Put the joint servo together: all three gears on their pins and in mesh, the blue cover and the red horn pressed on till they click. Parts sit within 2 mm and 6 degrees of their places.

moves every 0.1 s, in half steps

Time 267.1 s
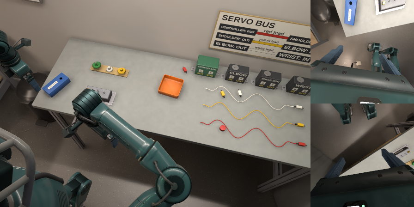C561 R458690323501600500422500563110e513652276 L377694380500600500579500438110e311643344

hold
B502502503
B508506509
B517513518
B525520528
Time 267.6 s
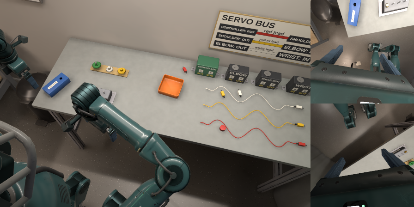C561 R456690330500600500420500560110e513652283 L373694384500600500581500441110e309643346

B532526536
B537531543
B542535548
B544537551
B546539553
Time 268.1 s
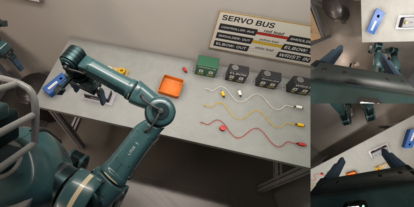C561 R440690365501600500411500546110e505652325 L350694405500600500590500455110e294643355

B545538552
B545537552
B541534548
B536530542
B530525535
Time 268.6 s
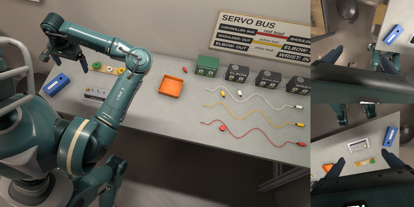C561 R418690398501600500404501529110e488652371 L322694421500600500596500472110e275643363

B524519527
B517513519
B508507509
hold
hold
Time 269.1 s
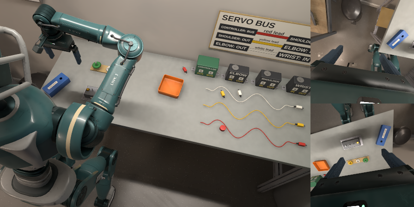C561 R411690406501600500403501525110e481652386 L314694424500600500597500476110e268643365

hold
hold
hold
hold
R508512510500508500460e508492494
R517526522500520500460e514488490
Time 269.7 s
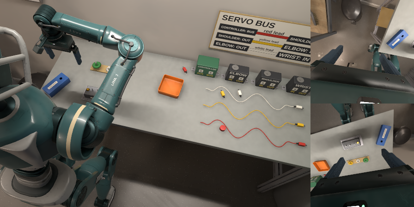C561 R412691406501600500404500527108e482651385 L314694424500600500597500476110e269643365

R529542537500538500460e520500489
R537554549500552500460
R543566555500560500460
R546568559500562500460
R546570559500562500460
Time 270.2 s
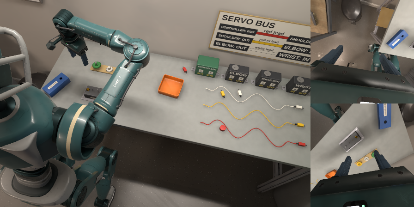C561 R422705418501600500425501566063e487656384 L314694425500600500597500476110e269643365

R546568559502564500500
R546570559502564500500
R546570561502564500500
R546568561500562500500
R546568559500564500500
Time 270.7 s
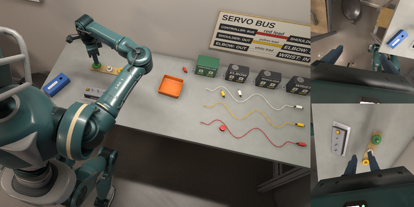C561 R434723434500600499473501596032e489665384 L314694425500600500597500476110e269643365

R543570557502564502500
R539572551502560500500
R529572537500548500500
R515566522500532500500
R504552510502516500500
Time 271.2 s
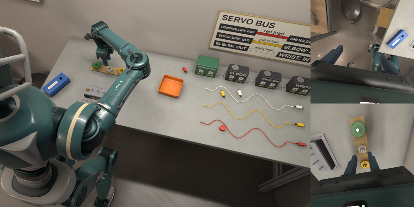C561 R443742445500600499520501598032e486675386 L314694425500600500597500476110e269643365

R500536502
R498520500
R500506500
hold
hold
hold
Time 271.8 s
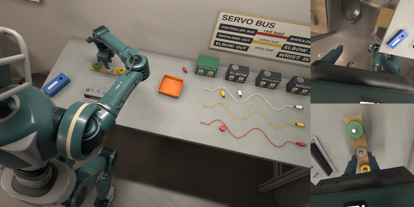C561 R443747445500600500522500597032e486677386 L314694425500600500597500476110e269643365

R500516498500502500500
R500530496
R498536496
R498528498
hold
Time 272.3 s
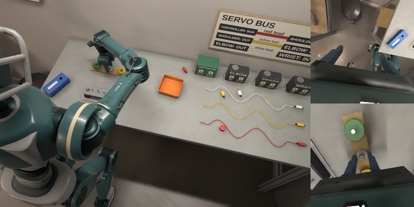C561 R443753444500600500523500597032e485680386 L314694425500600500597500476110e269643365

R500506500
hold
hold
R500500500500500500468
hold
hold
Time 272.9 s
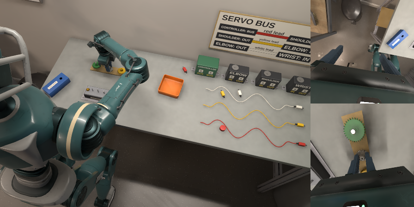C561 R443754444500600500523500597017e485681386 L314694425500600500597500476110e269643365

hold
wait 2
R500496500
R502482500
R500462500
R498434494
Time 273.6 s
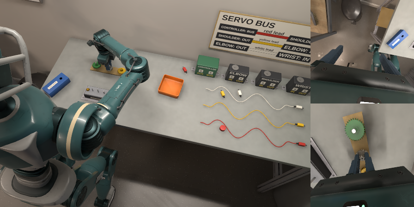C561 R443750444500600500523500597016e486679386 L314694425500600500597500476110e269643365

R494416482
R485418458
R476438433
R468462413
R461484399
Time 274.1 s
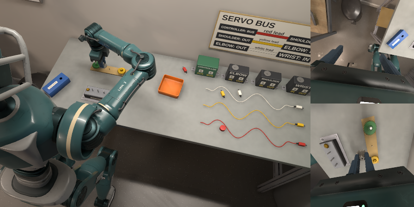C561 R438732432500600501523499597016e493670382 L314694425500600500597500476110e269643365

R459498393
R459504393
R466512405
R470520423
R481528452
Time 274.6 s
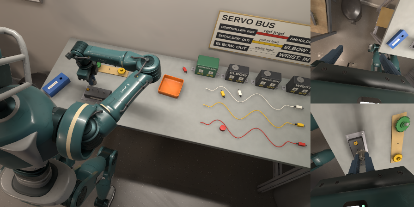C561 R428734407500600501523499597016e497670379 L314694424500600500597500476110e269643365

R492530482
R498520496
R500508500
hold
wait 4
R500502500
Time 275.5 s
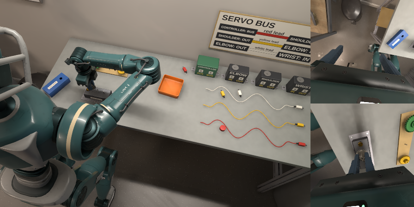C561 R427738405500600500523500597016e496672379 L314694425500600500597500476110e269643365

R498506502498500500500
R496508502
R498510500
R500512500
R500512500
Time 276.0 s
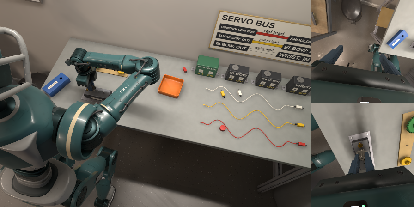C561 R427740405500600500523500597016e496673380 L314694425500600500597500476110e269643365

R500512500
R500512500
R500512500
R500512500
R500512500
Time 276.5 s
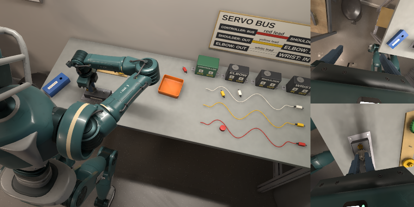C561 R427743405500600500523500597016e496675380 L314694425500600500597500476110e269643365

R500512500
R500510500
hold
hold
R500502500500500500516
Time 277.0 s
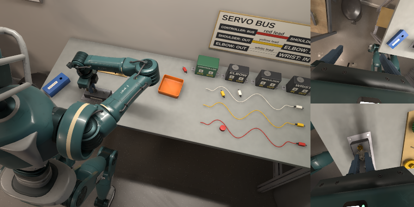C561 R427745405500600500523500597016e495676380 L314694424500600500597500476110e269643365

hold
hold
hold
R500496500
R500480502
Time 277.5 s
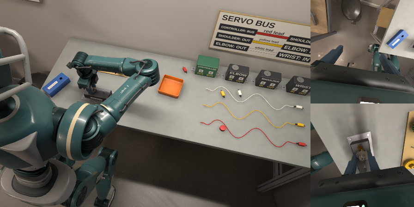C561 R427745405500600500523500597032e495676380 L314694425500600500597500476110e269643365

R506464506
R523460525
R543464549
R562480568
R570492580
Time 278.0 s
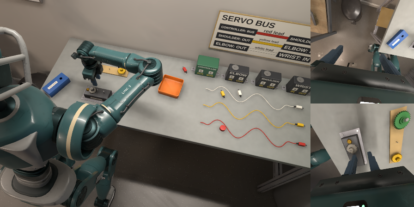C561 R435737414500600499523501597032e499672377 L314694425500600500597500476110e269643365

R574500584
R574502584502500500500e502496498
R574506582
R570508580
R556520565
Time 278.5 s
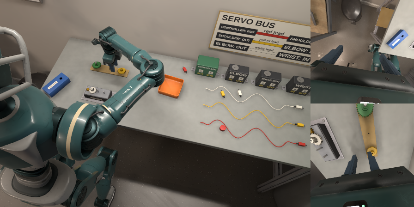C561 R454738435500600499523501597032e499672377 L314694424500600500597500476110e269643365

R537532543
R519538522
R506534508
R500524500
hold
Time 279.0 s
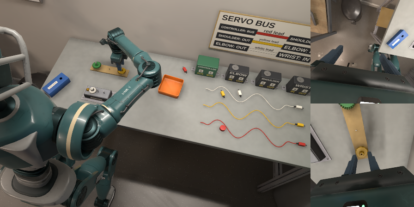C561 R460746441500600500523500597032e498677378 L314694425500600500597500476110e269643365

hold
R500500500
hold
hold
R500512498
R500524498
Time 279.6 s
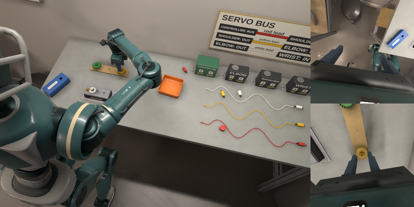C561 R460748440500600500523500597032e498677378 L314694424500600500597500476110e269643365

R500528498
R500524498
R502514498
hold
hold
hold
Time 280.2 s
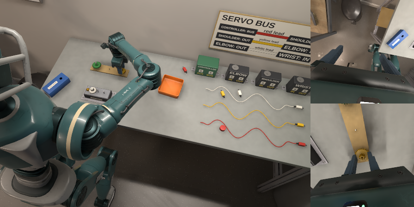C561 R460752440500600500523500597032e497679378 L314694425500600500597500476110e269643365

R500500500500500500468
hold
hold
hold
hold
hold
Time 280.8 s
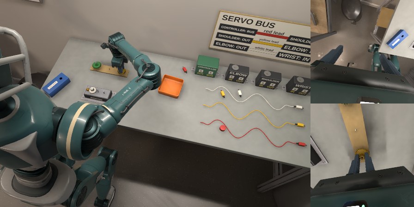C561 R460752440500600500523500597016e497679378 L314694425500600500597500476110e269643365

R500490500
R500476500
R498454498
R496434496
R490422486
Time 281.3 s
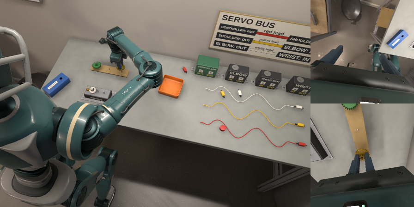C561 R459741440500600500523500597016e499675378 L314694425500600500597500476110e269643365

R479420469
R467434449
R454458431
R446482419e514482486
R442494415
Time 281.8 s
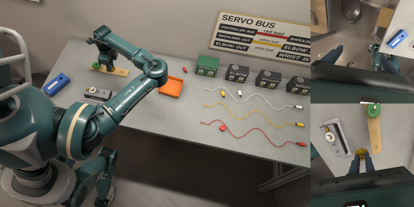C561 R448729424500600501523499597016e503668374 L314694425500600500597500476110e269643365

R442500413
R442502415
R446508421498500500500
R456516435
R471524455
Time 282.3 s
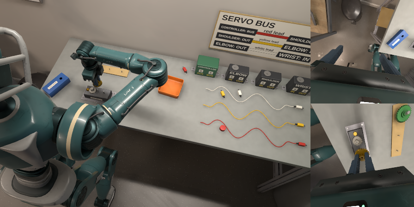C561 R435731404500600500523500597016e503668374 L314694425500600500597500476110e269643365

R487528480
R496524496
hold
R500504502
hold
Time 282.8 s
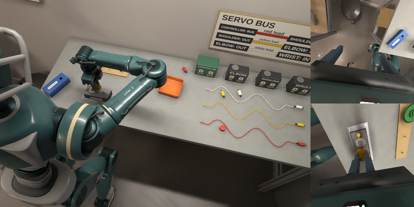C561 R434735403500600500523500597016e502670374 L314694425500600500597500476110e269643365

R500500500
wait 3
R500502500
R502504500
R502508498
R500510500
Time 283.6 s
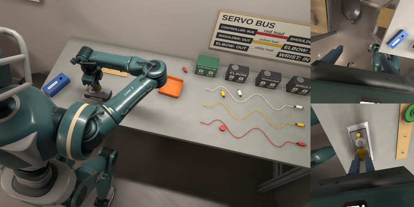C561 R434736403500600500523500597016e502671374 L314694425500600500597500476110e269643365

R500512500
R500512500
R500512500
R500512500
R500512500
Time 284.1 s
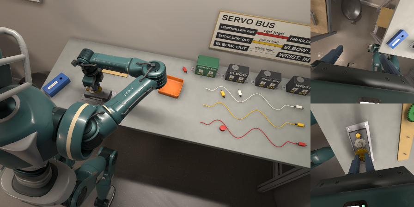C561 R434739403500600500523500597016e502672375 L314694425500600500597500476110e269643365

R500512500
R500512500
R500512500
R500512500
R500512500
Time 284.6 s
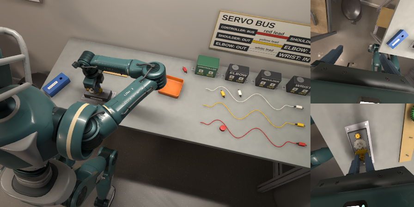C561 R434742403500600500523500597016e502674375 L314694425500600500597500476110e269643365

R500508500
R500504500
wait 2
R500500500500500500540
R500500500500500500540
R500500500500500500540
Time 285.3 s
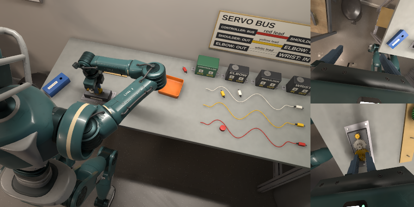C561 R434743403500600500523500597025e502675375 L314694425500600500597500476110e269643365

R500500500500500500539
hold
hold
hold
hold
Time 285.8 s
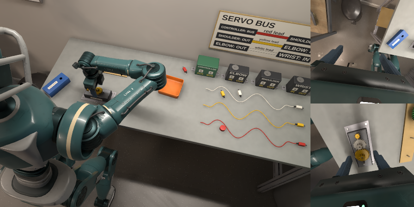C561 R434743403500600500523500597064e502675375 L314694425500600500597500476110e269643365

R498492500
R498478502e500482502
R496466518
R491464544
R486474570
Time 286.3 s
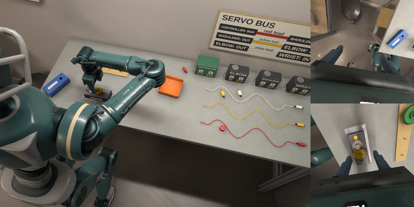C561 R433737407500600500523500597064e500671376 L314694424500600500597500476110e269643365

R482488588
R480498597
R480502599
R480502599
R481504601502498500500
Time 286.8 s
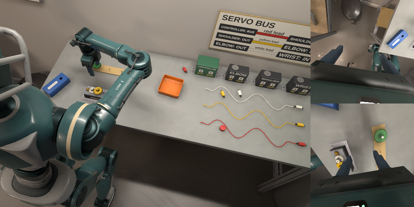C561 R428736432500600499523501597064e486672386 L314694425500600500597500476110e269643365

R482510592
R484518578
R489526554
R495528528
R500524508
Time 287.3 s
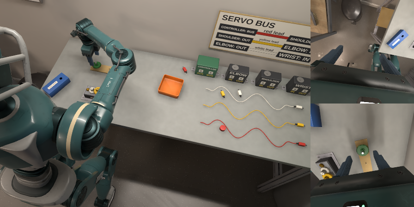C561 R425741449500600499523501597064e472676392 L314694425500600500597500476110e269643365

hold
R500504500
hold
hold
hold
R500514500
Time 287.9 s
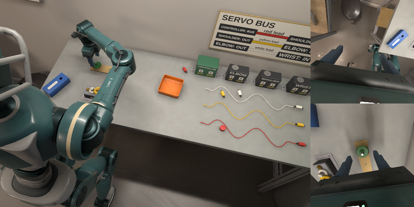C561 R425742449500600500523500597064e472677392 L314694425500600500597500476110e269643365

R502528500
R502542500500502500500
R502544500
R500538500
R500526500
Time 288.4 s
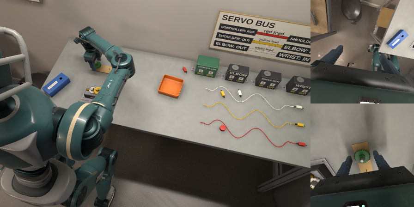C561 R426752449500600500524500597064e471682392 L314694425500600500597500476110e269643365

R500512500
hold
hold
R500500500500500500460
R500500500500500500460
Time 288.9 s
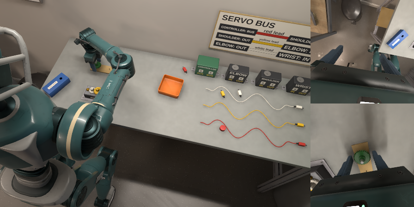C561 R426753449500600500523500597054e471682392 L314694425500600500597500476110e269643365

R500500500500500500460
R500500500500500500460
R500498500500500500490
R500484500500500500490
R502464500500500500490
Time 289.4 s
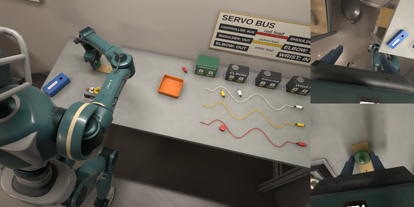C561 R426751449500600500523500597047e471682392 L314694425500600500597500476110e269643365

R502440496
R504424488
R511422464
R520432439
R528456419e573464466
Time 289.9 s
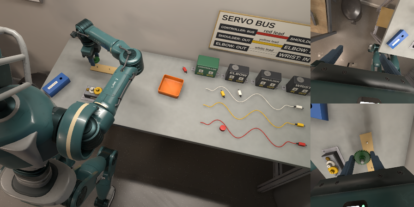C561 R428733440500600501523499597047e480672389 L314694425500600500597500476110e269643365

R534480405
R535496397
R535500397
R533504397
R533506399
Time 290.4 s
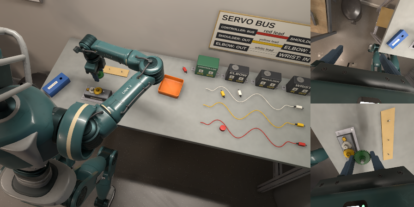C561 R437732413500600501523499597047e499669377 L314694425500600500597500476110e269643365

R530512411
R524520431
R513528458
R506530484
R500520498
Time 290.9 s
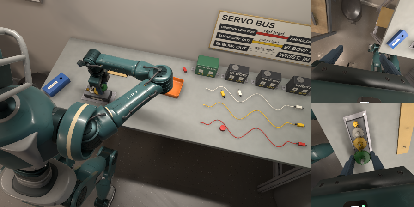C561 R441738401500600500524500597047e507671369 L314694425500600500597500476110e269643365

R500508500
hold
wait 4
R500502500
R500506500
R500510500500498500500
